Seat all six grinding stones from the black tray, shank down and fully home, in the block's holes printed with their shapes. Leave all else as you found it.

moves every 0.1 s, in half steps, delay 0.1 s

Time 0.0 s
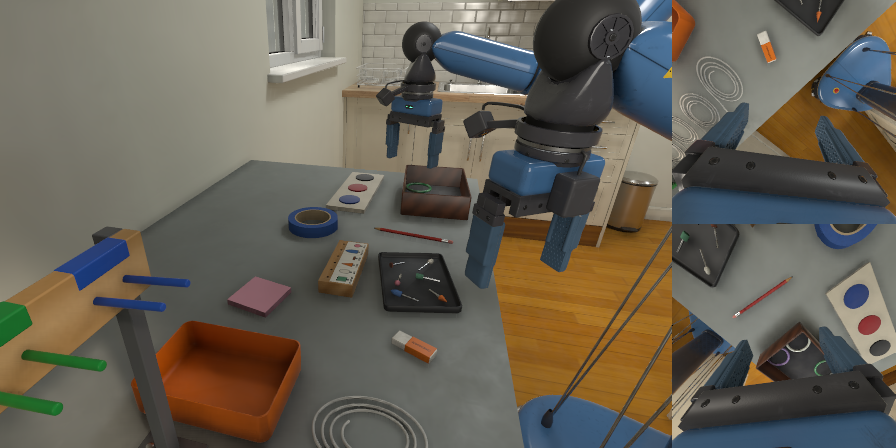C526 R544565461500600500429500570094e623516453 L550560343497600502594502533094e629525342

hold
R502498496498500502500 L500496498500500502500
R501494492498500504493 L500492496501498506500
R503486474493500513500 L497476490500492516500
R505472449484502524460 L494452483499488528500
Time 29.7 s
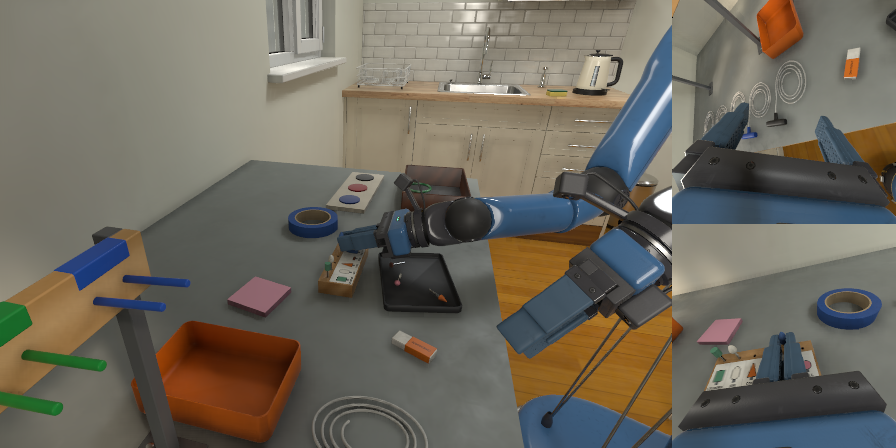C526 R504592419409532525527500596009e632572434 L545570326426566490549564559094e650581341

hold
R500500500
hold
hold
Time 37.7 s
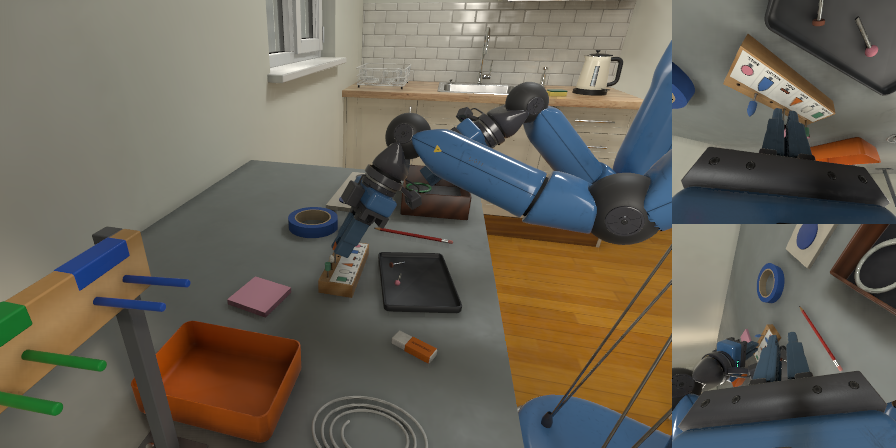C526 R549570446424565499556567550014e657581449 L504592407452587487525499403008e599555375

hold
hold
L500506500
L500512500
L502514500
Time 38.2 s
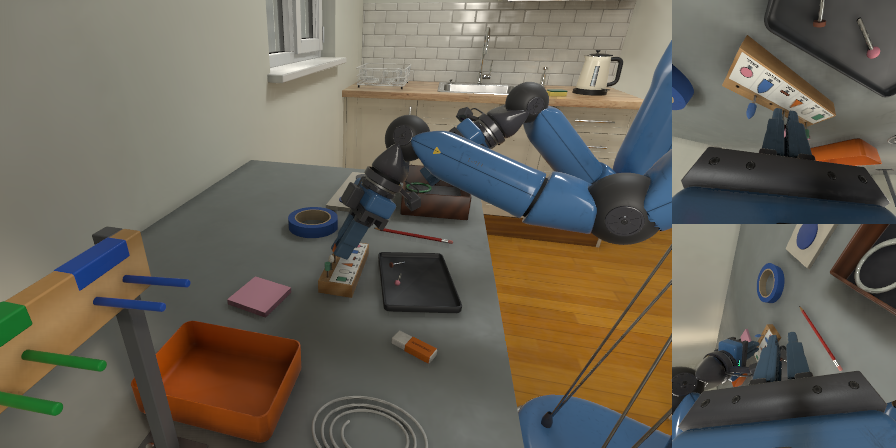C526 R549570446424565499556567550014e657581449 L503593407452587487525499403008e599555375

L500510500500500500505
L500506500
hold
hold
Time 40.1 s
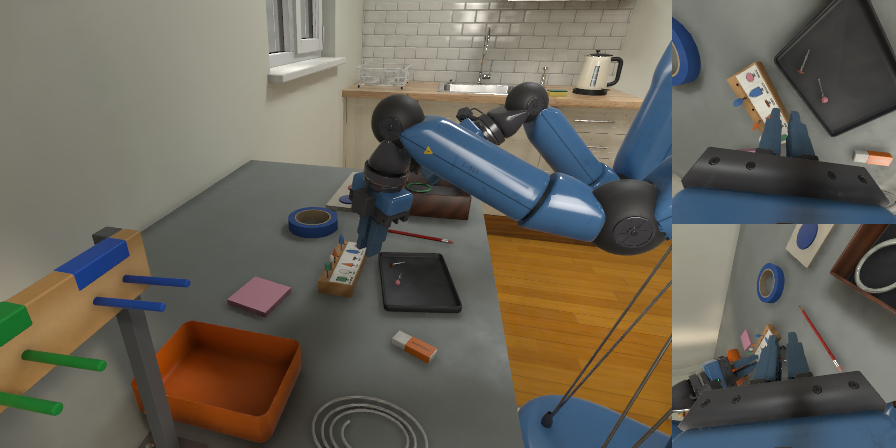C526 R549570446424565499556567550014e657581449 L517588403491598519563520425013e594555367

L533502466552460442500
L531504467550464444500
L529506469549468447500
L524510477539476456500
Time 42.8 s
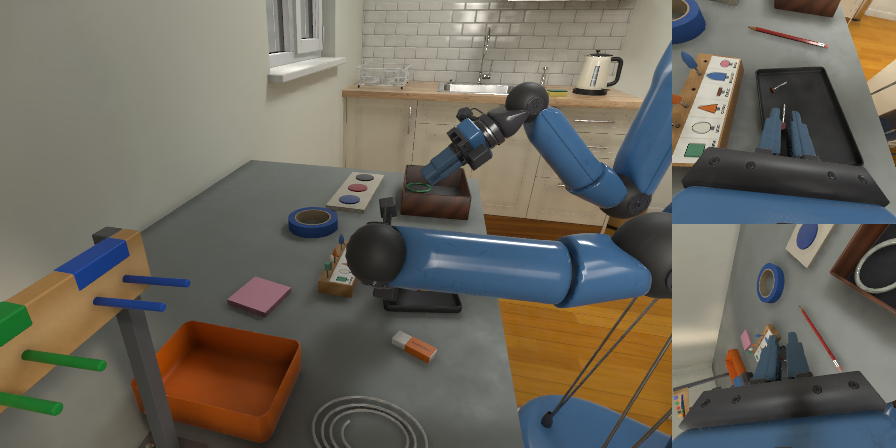C526 R549570446424565499556567550014e657581449 L530599399527563573594500465014e593558348

hold
L500498500500500500497
hold
hold
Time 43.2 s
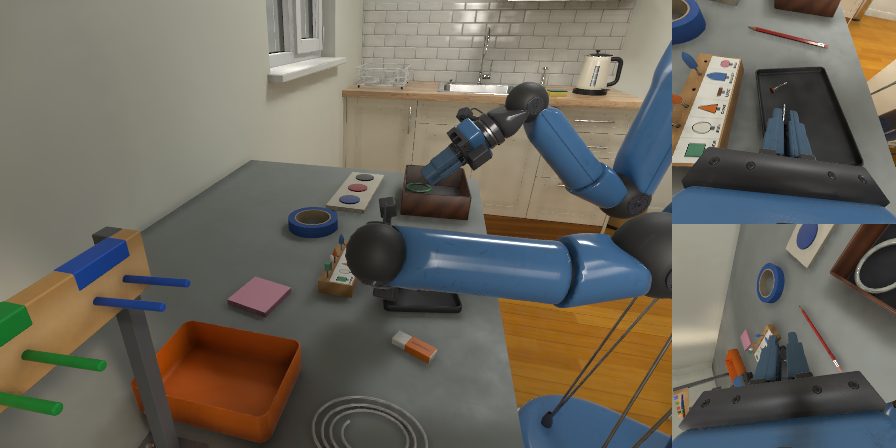C526 R549570446424565499556567550014e657581449 L530599399527563573594500465009e593558348

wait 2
L500496498
L497490494
L495480487498500502500
L490470485498502504500
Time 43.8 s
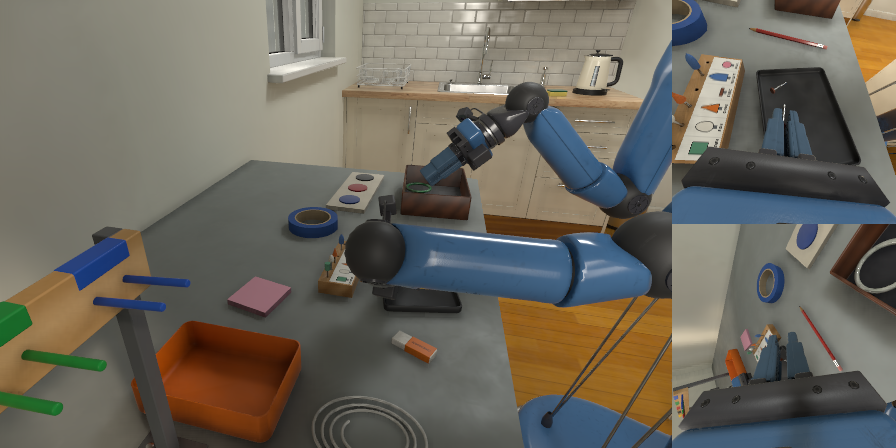C526 R549570446424565499556567550014e657581449 L529597398527563573594500465009e593557348

L489466493494510515500
L487468505487518530500
L486476522481528546500
L484484538476536557500
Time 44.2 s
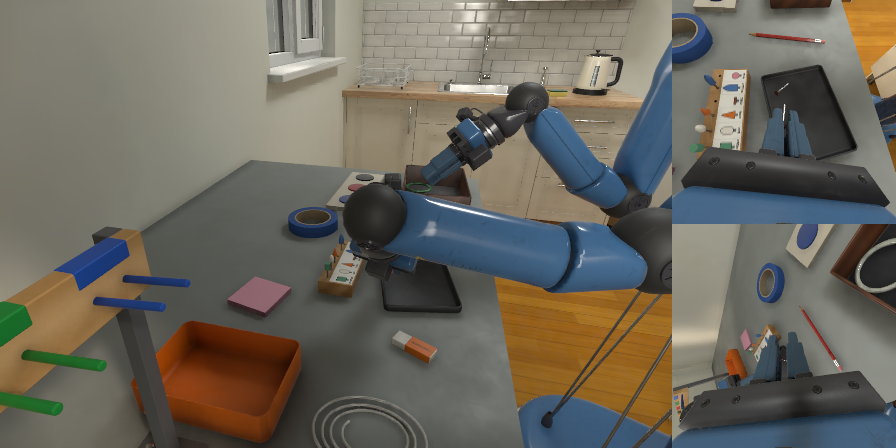C526 R549570446424565499556566550014e657581449 L526590397522573565588513455009e592557349

L481486546473542563500
L479486547471546564500
L479488545471548564500
L479488545468550562500
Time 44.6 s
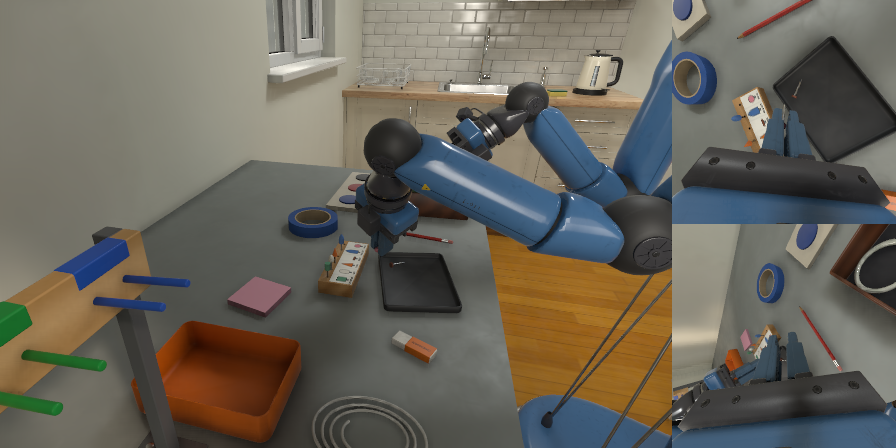C526 R549570446424565499556567550014e657581449 L522587407501591542555535424009e594557359

L477488545466552562500
L475488545464552562500
L474492541462550558500
L476494537462548554500
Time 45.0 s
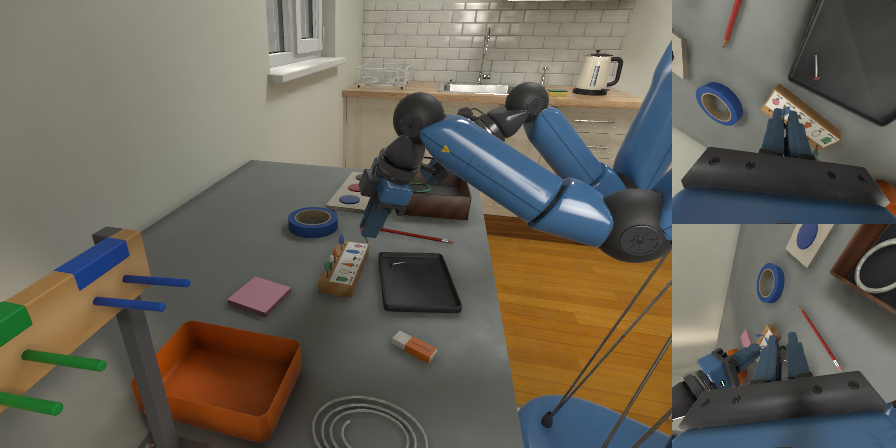C526 R549570446424565499556567550014e657581449 L516585417469592523504525403009e600559368

L475500531468538544500
L476510523477528533500
L479516514486516520500
L483518510495506509500
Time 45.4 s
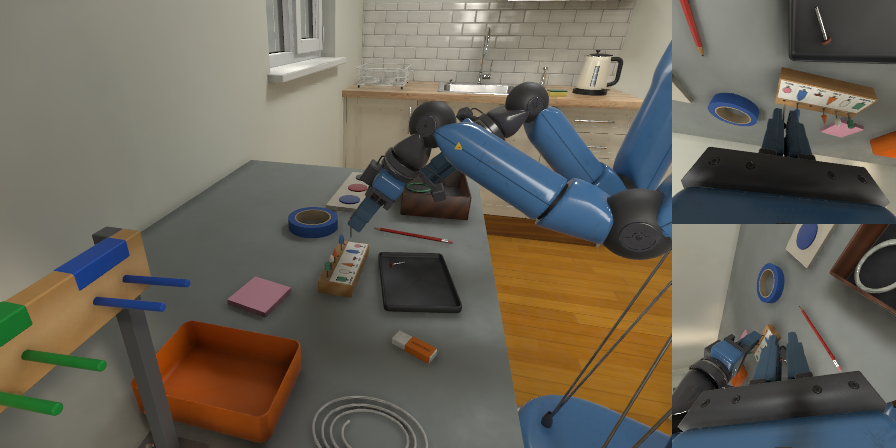C526 R549570446424565499556567550014e657581449 L511586423448584514474500403009e605560373

L488514505
L496508500
L498502500
hold
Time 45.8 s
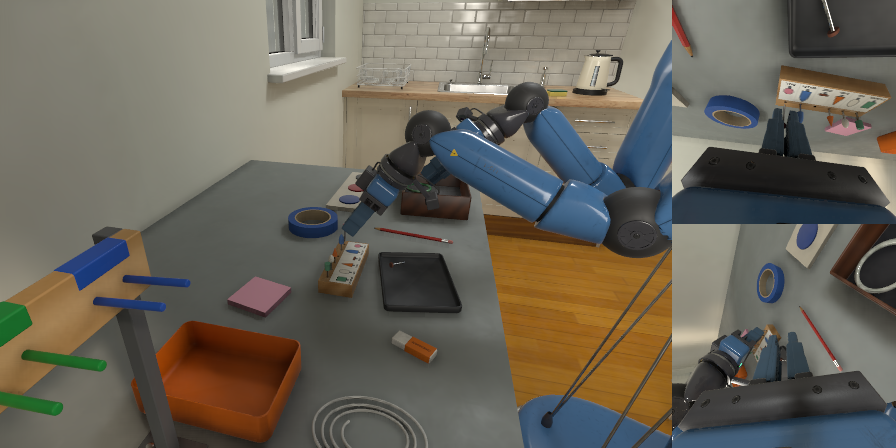C526 R549570446424565499556567550014e657581449 L508588424446583513473498404009e605560374

hold
L502502498
L502506498
L500506498
L500504500
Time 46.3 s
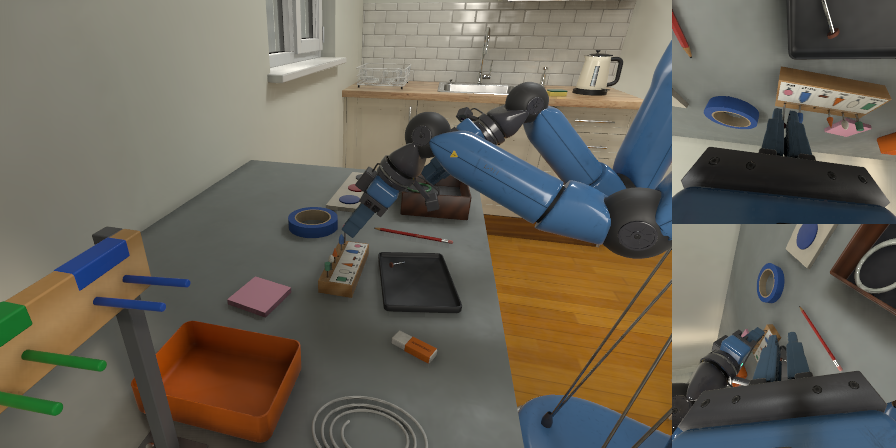C526 R549570446424565499556567550014e657581449 L508589424446583514473498404009e605560374

L500502500
L500502500
L500504500
L502504500
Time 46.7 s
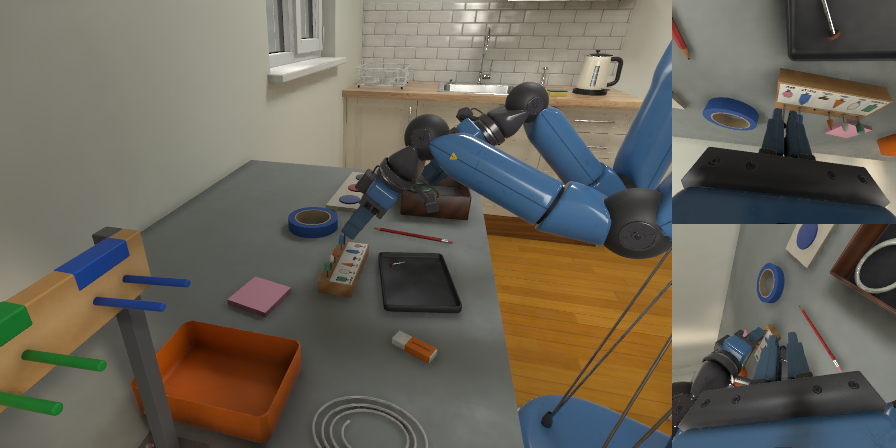C526 R549570446424565499556567550014e657581449 L508590424446583514473498404009e605560374

hold
hold
hold
L500506500
L500512500
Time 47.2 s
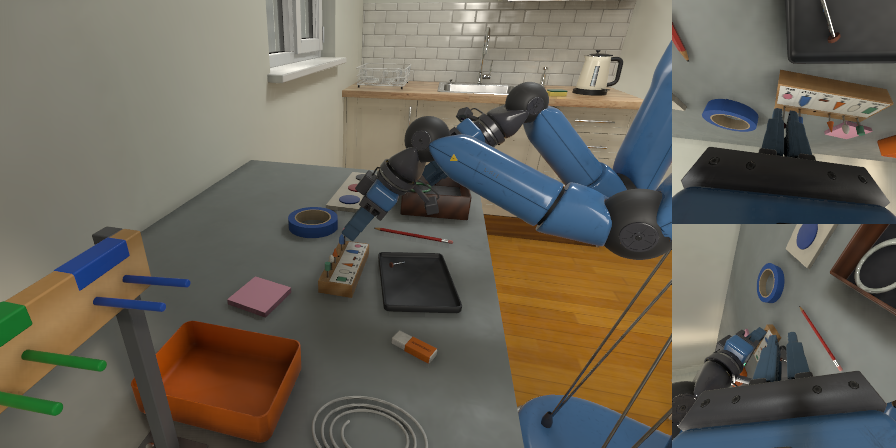C526 R549570446424565499556567550014e657581449 L508591424446583514473498404009e605561374

L500514500
L500510500500500500505
L500506500
hold
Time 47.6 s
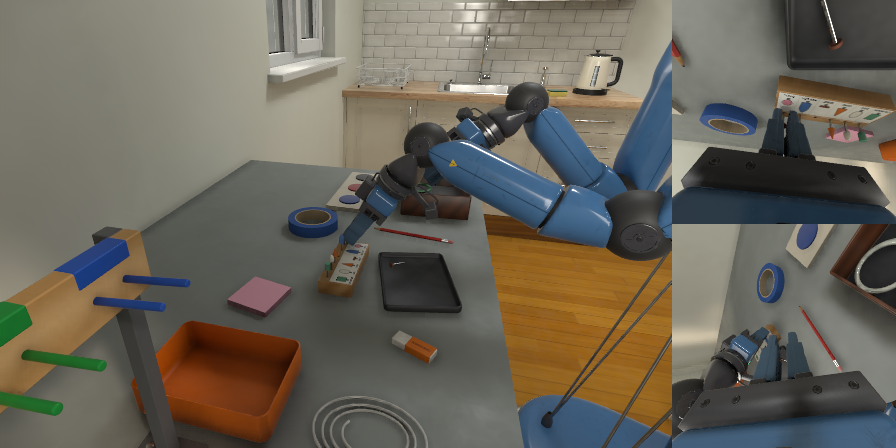C526 R549570446424565499556567550014e657581449 L508593424446583514473498404009e606561373

hold
hold
hold
L504494500
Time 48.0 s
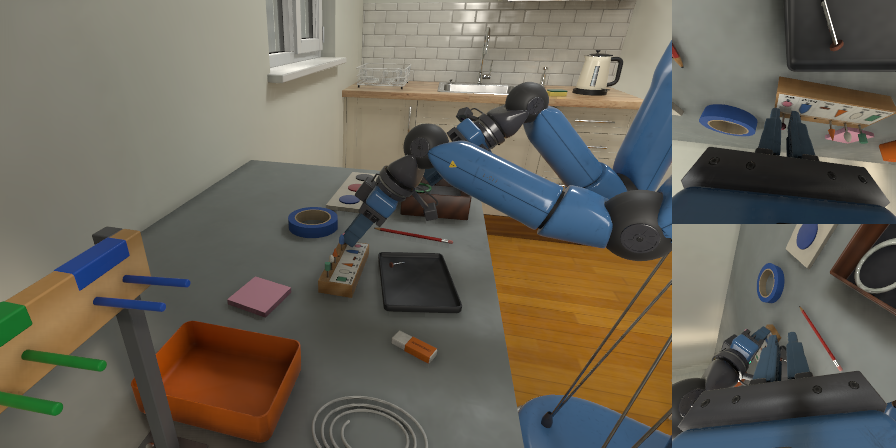C526 R549570446424565499556567550014e657581449 L508594424446583514473498404014e606561373

L508488497
L515480494500500498500
L525472493501496494500
L531474489504488483500
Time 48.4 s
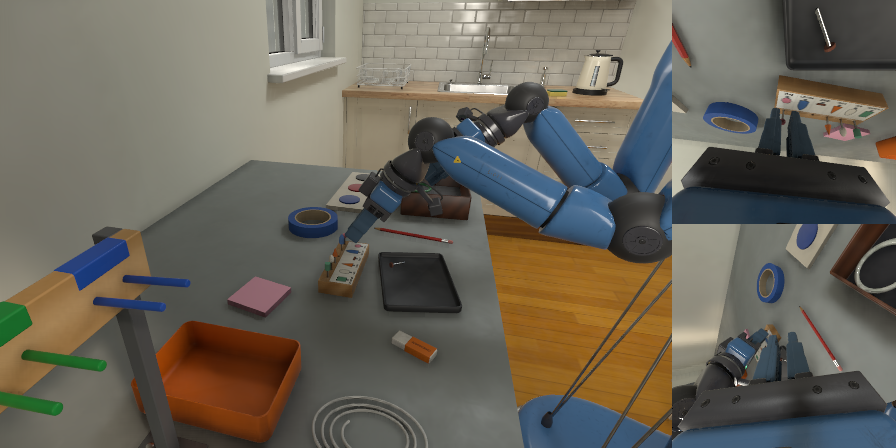C526 R549570446424565499556567550014e657581449 L511590423447584513473499404014e607562373

L531480485509480469503
L528490479511470453500
L528498477511462438500
L529504473511456430500
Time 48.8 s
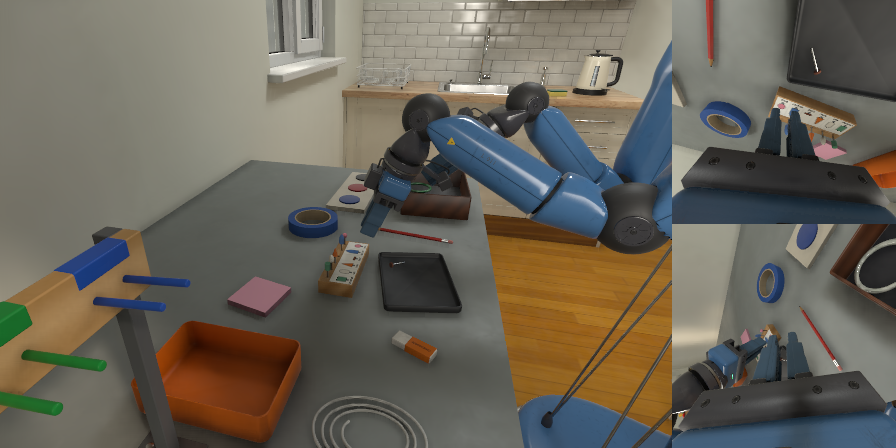C526 R549570446424565499556567550014e657581449 L518587419470595512493511401014e602558374

L531504471508456429500
L529504473505458431500
L527504475503460435500
L522508480500468446500
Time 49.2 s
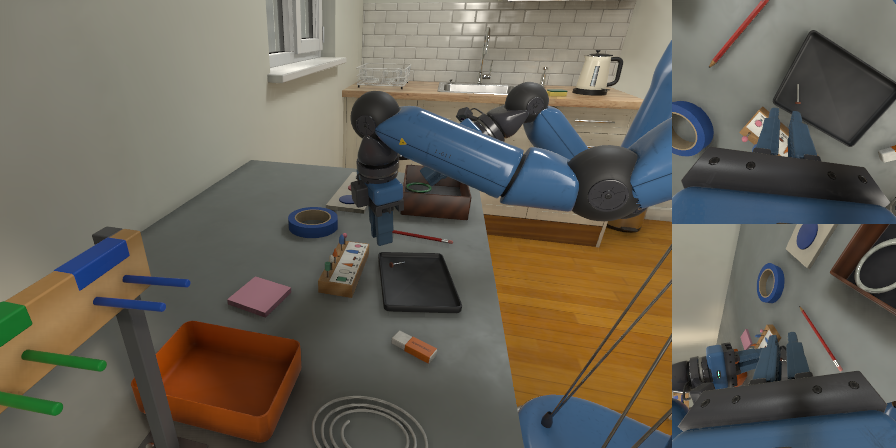C526 R549570446424565499556567550014e657581449 L524588414517597516532510406017e588545373

L517514486500478462503
L513518493500488478500
L510518499
L504512502
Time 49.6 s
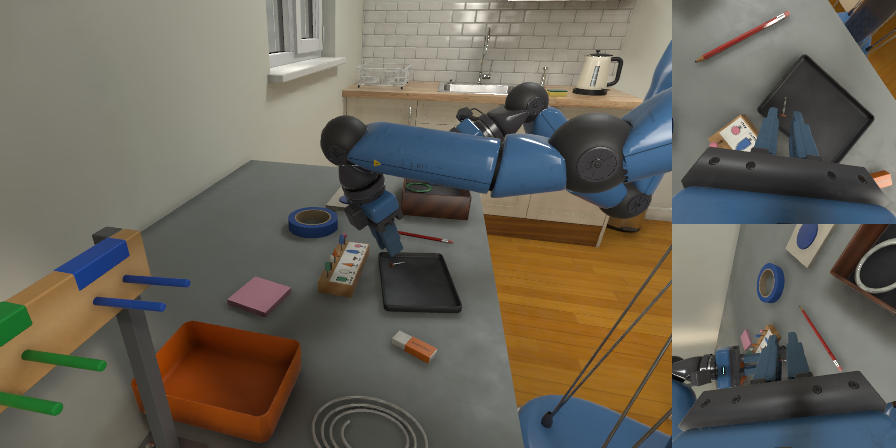C526 R549570446424565499556567550014e657581449 L528592411539590520547500412020e580535371

L502508500500500500500
hold
L500500500
hold
hold
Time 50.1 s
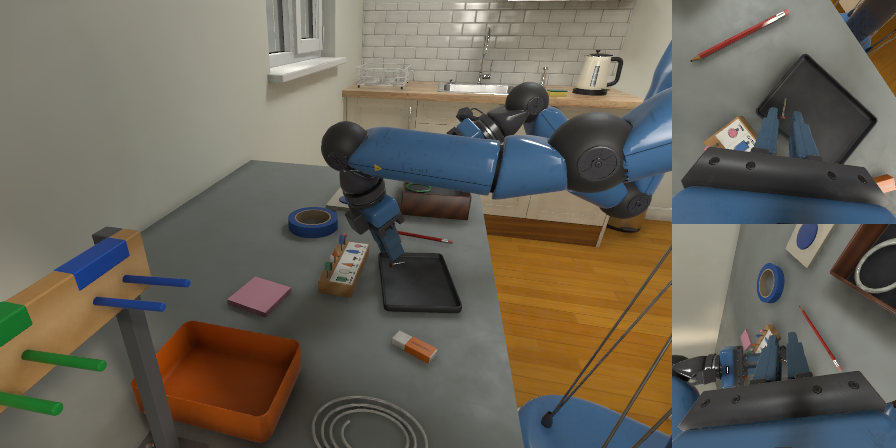C526 R549570446424565499556567550014e657581449 L528593411539590520547500412020e580535371

L504510502500498500497
L506520501
L508524503
L506524503
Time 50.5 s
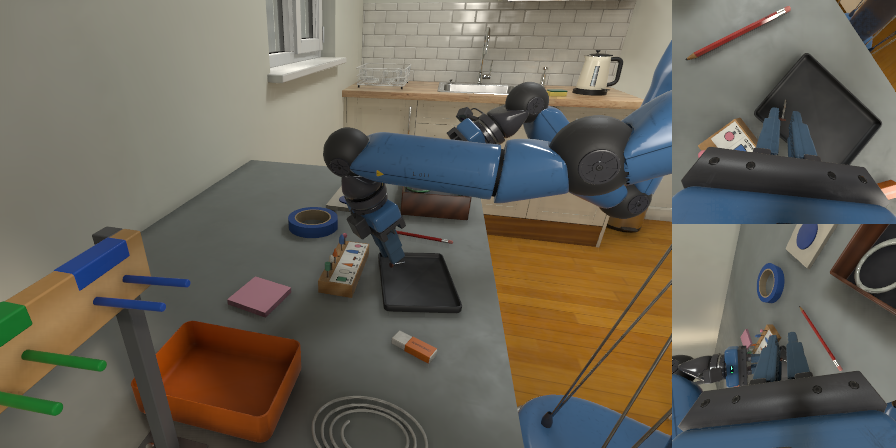C526 R549570446424565499556567550014e657581449 L529596412539590521547500412017e581536371

L506518503
L504510504
L502506502
hold
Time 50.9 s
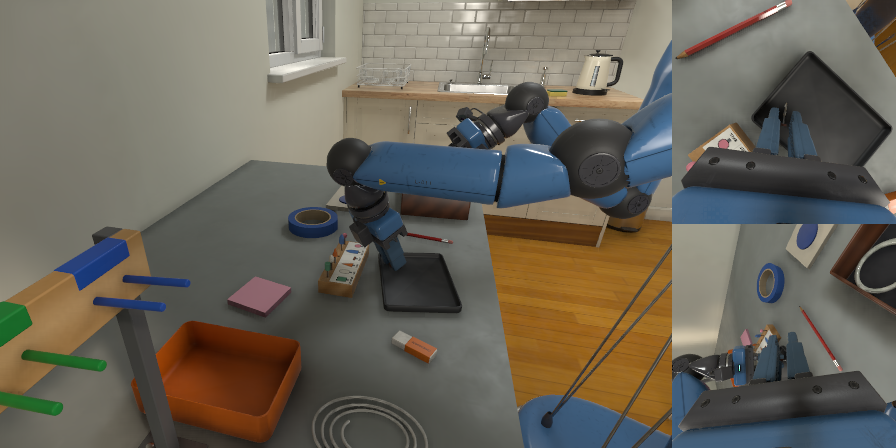C526 R549570446424565499556567550014e657581449 L530600412539590521547500412017e581537371

hold
L500498500500500500497
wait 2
L500500500500500500497
hold
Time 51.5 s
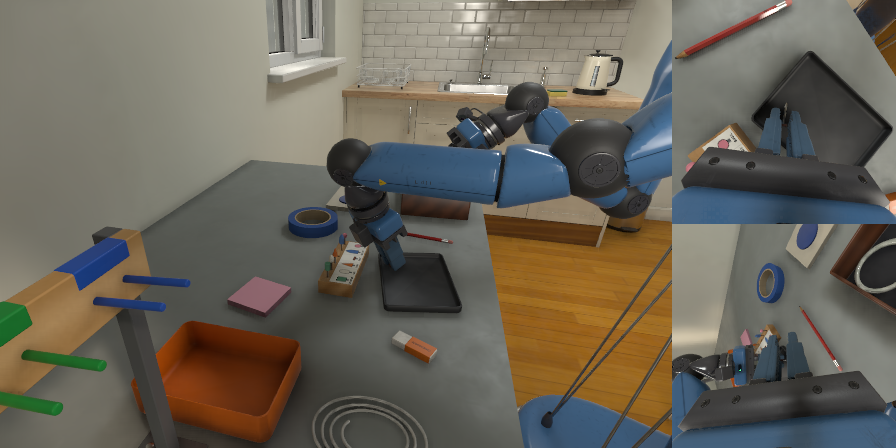C526 R549570446424565499556567550014e657581449 L530600412539590521547500412014e581537371

L500500500500500500497
hold
hold
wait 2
L500494498500500500496
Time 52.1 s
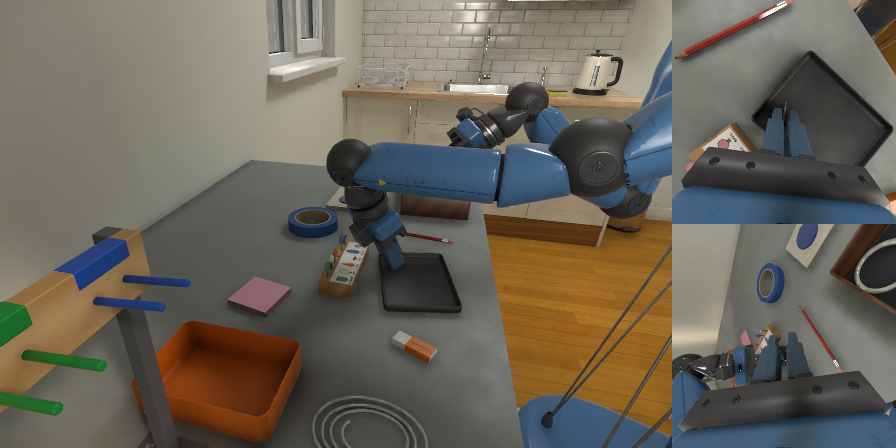C526 R549570446424565499556567550014e657581449 L530600412539590521547500412009e581536371

L498488498500500500508
L494474497500500502500
L487464495501500506500
L483462494502506518500
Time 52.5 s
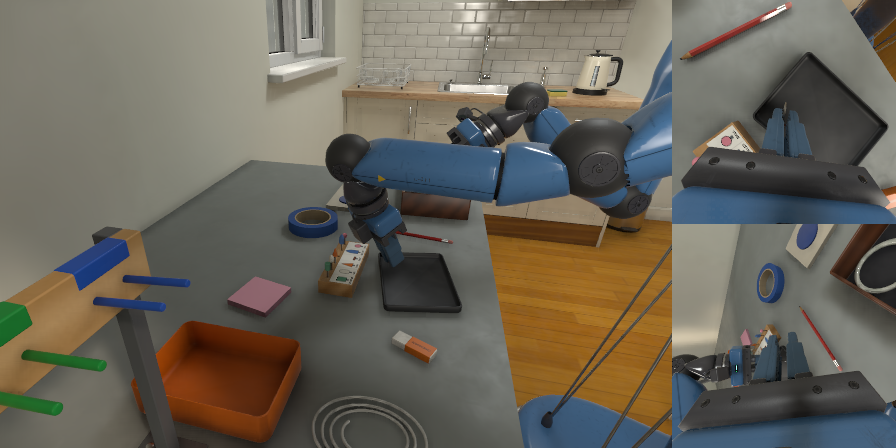C526 R549570446424565499556567550014e657581449 L529597412538590521547500412009e581537371

L477466496502510534500
L478476500501516550500
L476484503500522560500
L470488501497526569500
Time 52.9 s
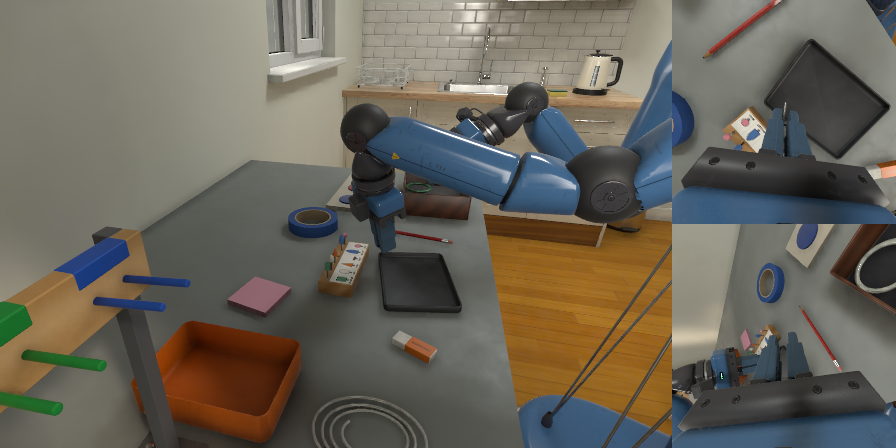C526 R549570446424565499556566550014e657581449 L525590411516597520539512409009e588547370

L466488502494530575500
L462490502492532577500
L460490502488532580500
L460490502484530578500
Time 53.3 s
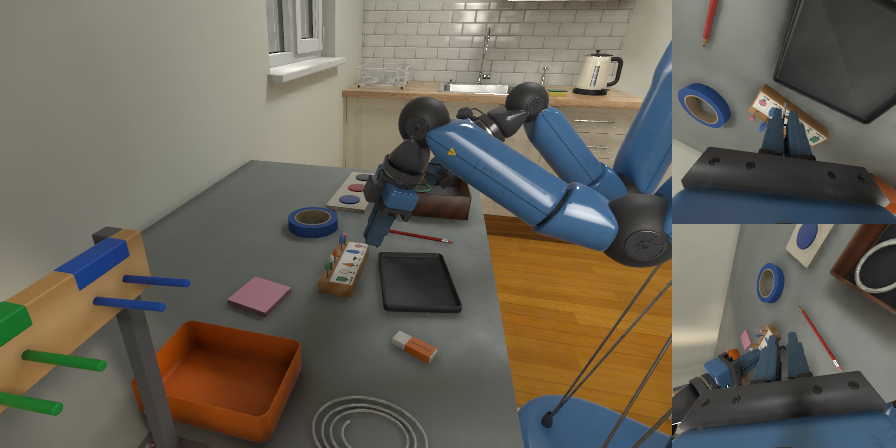C526 R549570446424565499556567550014e657581449 L517587412466592518507521403009e604562368

L462490502484530576500
L466498504485526564500
L470508503487518550500
L474516505491510531500
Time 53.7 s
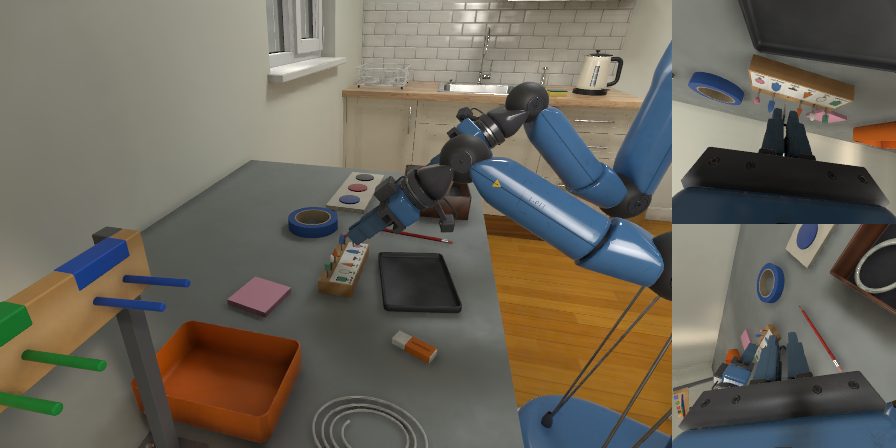C526 R549570446424565499556567550014e657581449 L509585412426565520478504403009e618572363

L480520504496504515500
L486516503498502504500
L492510501
hold
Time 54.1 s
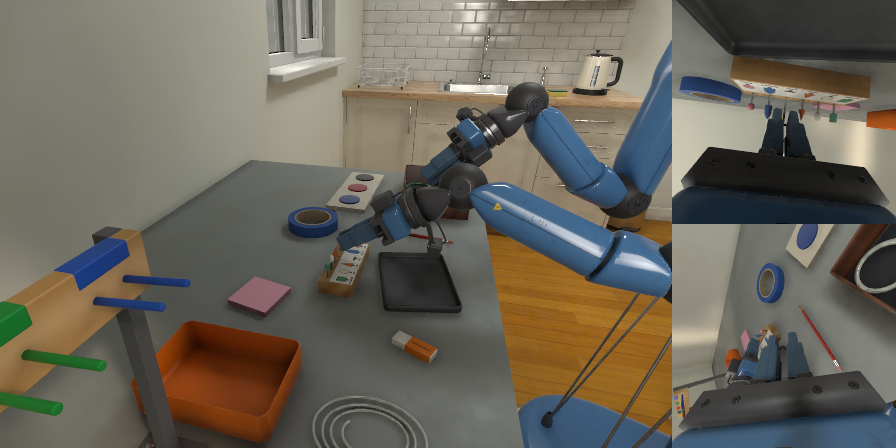C526 R549570446424565499556567550014e657581449 L504589413418554521473496404009e620573361

L500502500
hold
hold
L500502500502500498500
L500504498
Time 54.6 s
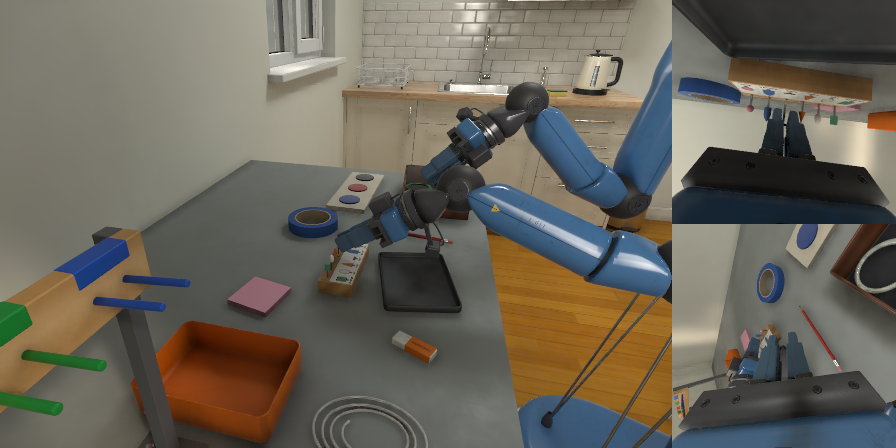C526 R549570446424565499556567550014e657581449 L504590413419554521472496404009e620573361

L500504498
L500504500
L500504500
L500504500
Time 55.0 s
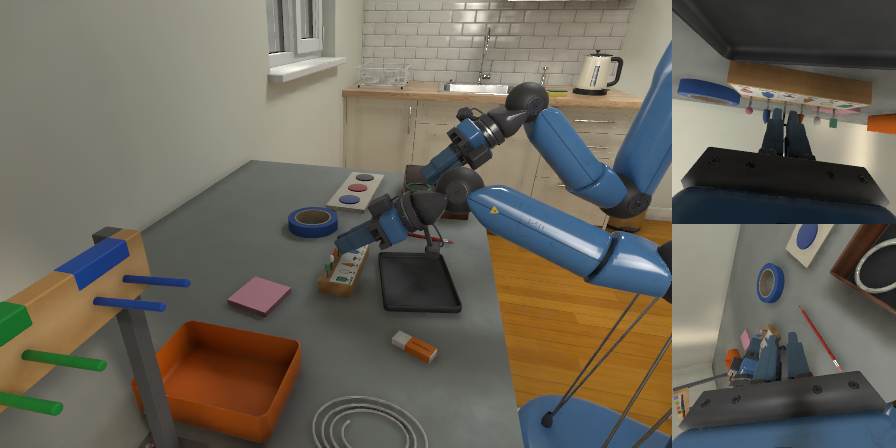C526 R549570446424565499556567550014e657581449 L504591412419555522472497404009e620573361

L500504500
hold
L502502500
hold
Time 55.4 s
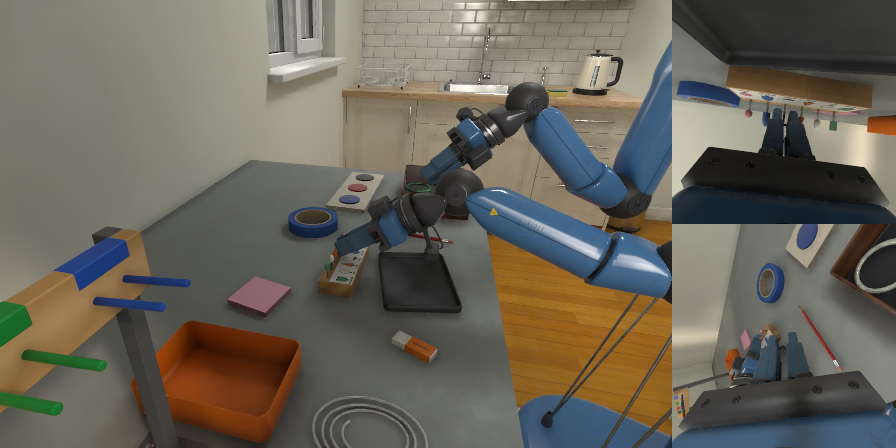C526 R549570446424565499556567550014e657581449 L504592413419555522472497404009e620573361

hold
L500498500
hold
hold
L500498500
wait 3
L500506500
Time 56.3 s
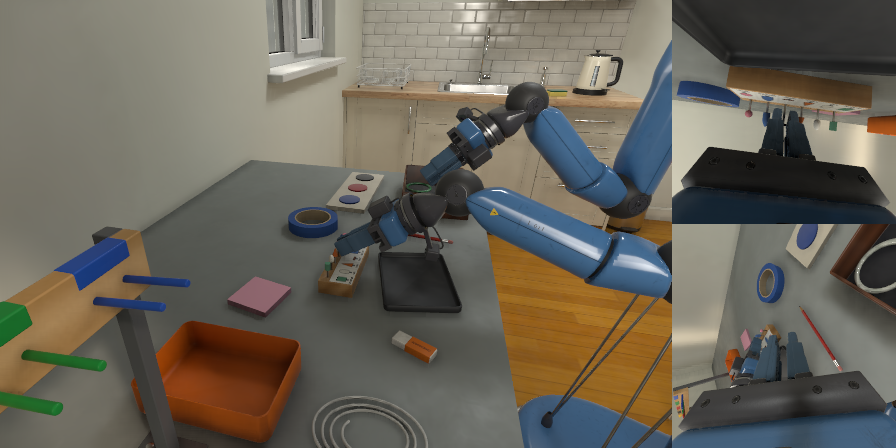C526 R549570446424565499556567550014e657581449 L504592413419555522472497404009e620573361

L500512500500500498500
L502510500497500486500
L502504500493498475500
L502502500491498469500
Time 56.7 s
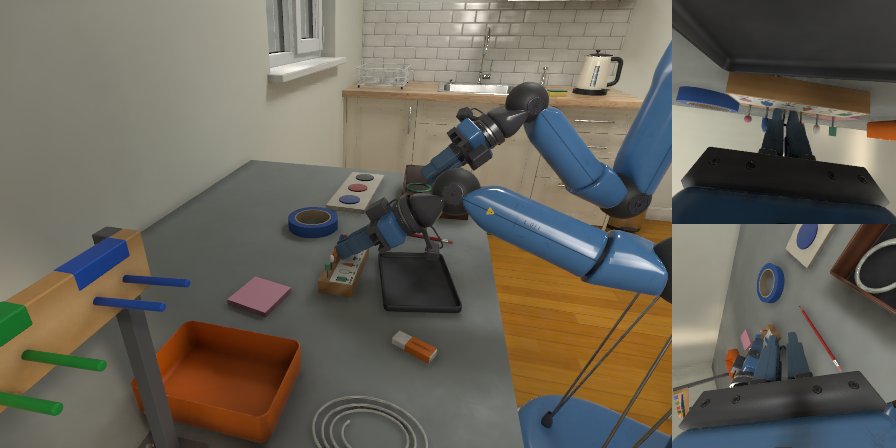C526 R549570446424565499556567550014e657581449 L504593412423560520473498404009e619572362

L504502500490500467500
L504502500490500467500
L502502498491500469510
L502500498494500481505
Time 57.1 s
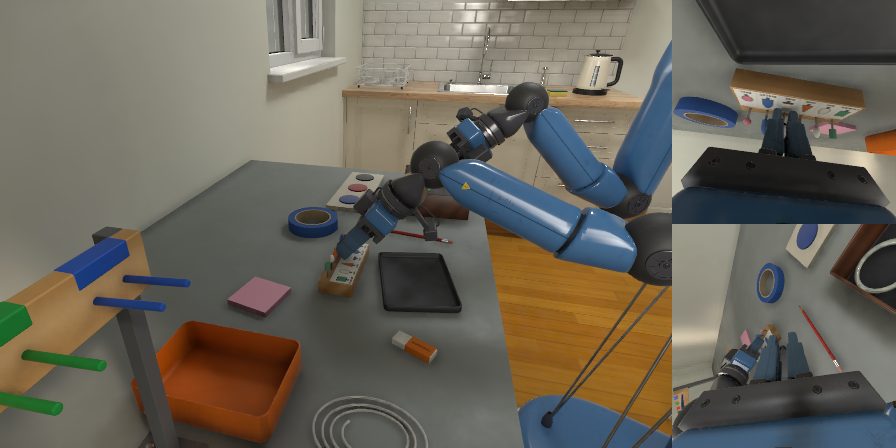C526 R549570446424565499556567550014e657581449 L504594412440579515473498404009e610566366

hold
hold
hold
hold
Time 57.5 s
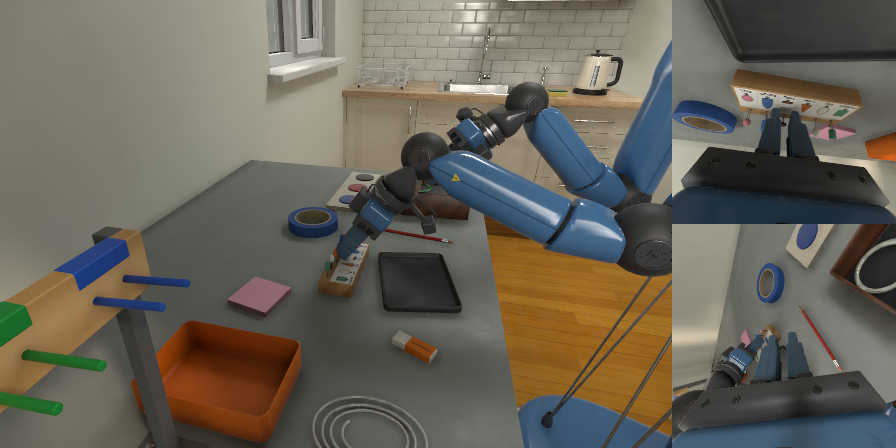C526 R549570446424565499556567550014e657581449 L505594412445582514472498404014e606563368

hold
hold
hold
hold
L504494500
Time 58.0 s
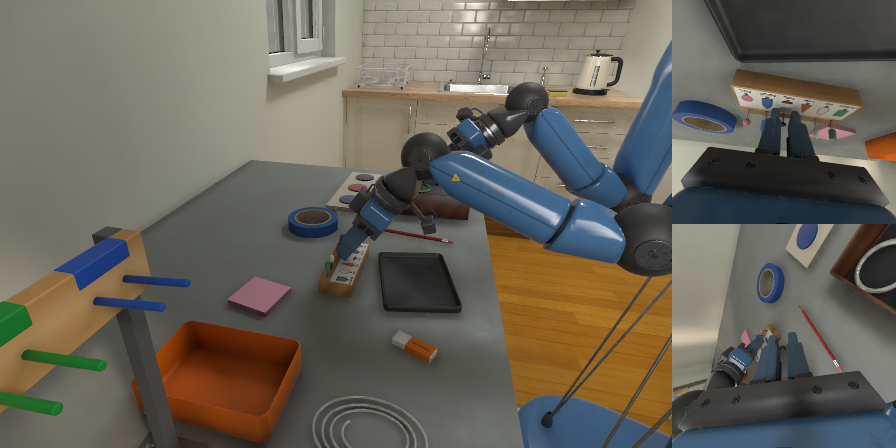C526 R549570446424565499556567550014e657581449 L505594412445582514472498404014e606563368

L508488497500500500503
L518476496
L529462493500500502513
L541450490503498508500
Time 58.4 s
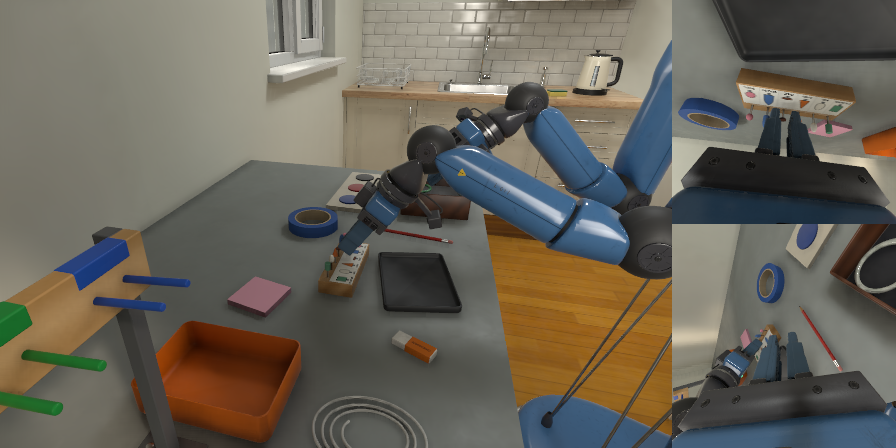C526 R549570446424565499556567550014e657581449 L508590412445582514472498404015e607564367

L549444487503498512516
L555444486506498515500
L553448486508498519500
L547458489508498519500
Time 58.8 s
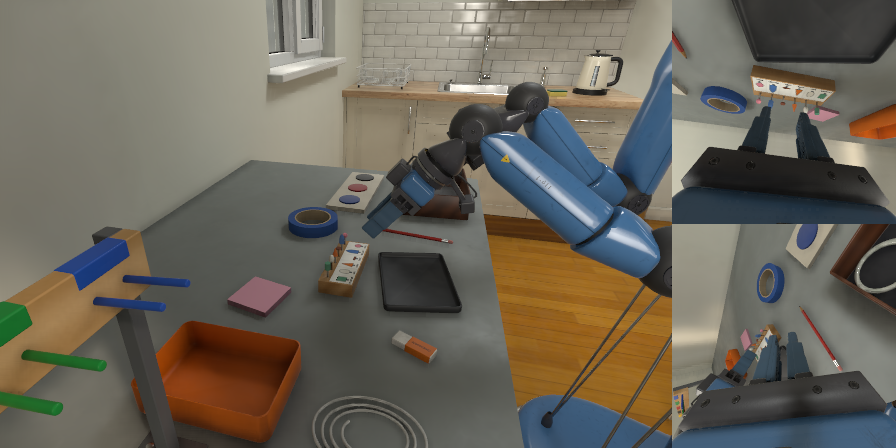C526 R549570446424565499556567550014e657581449 L519578409436575516474498403037e616570364

L537468492508496517500
L523482493505498512500
L510492497
L502498500500500502500
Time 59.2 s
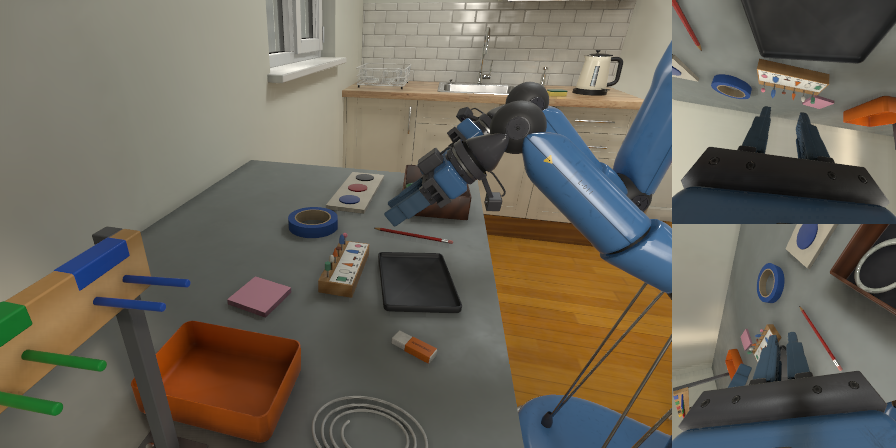C526 R549570446424565499556567550014e657581449 L526572407428567518475500403037e625575360

hold
hold
hold
hold
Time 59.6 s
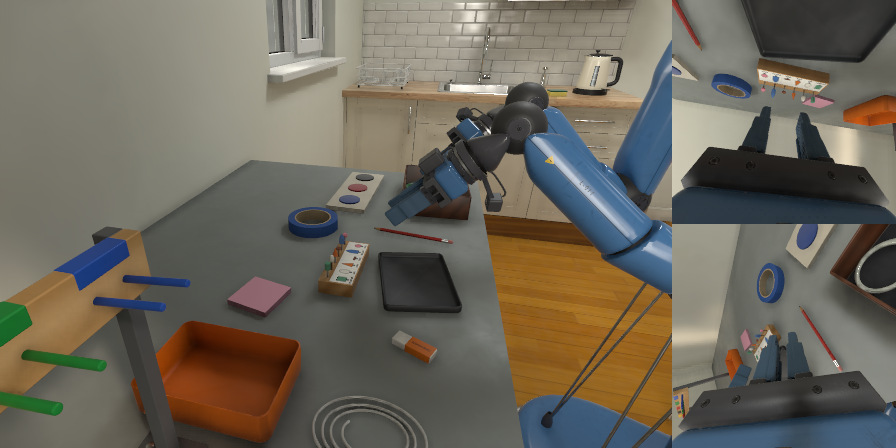C526 R549570446424565499556567550014e657581449 L526572407428567518475500403037e626575360

hold
hold
hold
hold
